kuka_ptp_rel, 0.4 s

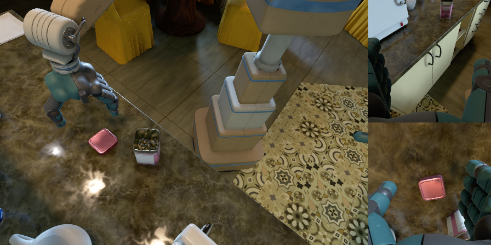R joints 4 76 65 -108 85 36, 359 -768 125, 0 -8 -100, -52 85 -7, 122, tips 0 -75 181, 43 73 184, 14 73 184, -14 73 184, -43 73 184. L joints 49 12 51 81 -93 7, 634 0 217, -8 -91 -40, -99 10 -2, 156, tips 0 97 180, 43 -93 183, 14 -93 183, -14 -93 183, -43 -93 183. Torso joints 670. Camera 749 -543 658, -53 12 -84, 10 99 9

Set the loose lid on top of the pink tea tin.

R: PTP_REL {A1 -5.27, A2 -2.06, A3 12.76, A4 -6.16, A5 -8.85, A6 -1.12}
R: GRIP(117.0)
R: SET_thumb({thumb_x 0.0, thumb_y -2.7, thumb_z -1.4})
R: SET_index({index_x 0.0, index_y 0.3, index_z -0.6})
R: SET_middle({middle_x 0.0, middle_y 0.3, middle_z -0.6})
R: SET_ring({ring_x 0.0, ring_y 0.3, ring_z -0.6})
R: SET_little({little_x 0.0, little_y 0.3, little_z -0.6})
L: PTP_REL {A1 0.06, A2 -0.07, A3 -0.08, A4 -0.08, A5 0.04, A6 0.00}
